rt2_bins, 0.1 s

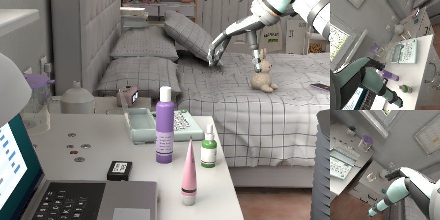R 544 2 1065, 0 0 -100, 100 0 0, 81, tips 13 -10 103, 18 89 104, 3 90 105. L 475 400 953, 6 6 -100, -96 27 -4, 81, tips 13 10 103, 18 -89 104, 3 -90 105. Camera 424 1432 1166, 19 -94 -30, -98 -20 2

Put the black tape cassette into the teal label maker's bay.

0 128 128 128 128 128 128 0 128 128 128 128 128 128 128 128 128 137 135 126 133 124 115 0 128 128 128 128 128 128 128 128 128
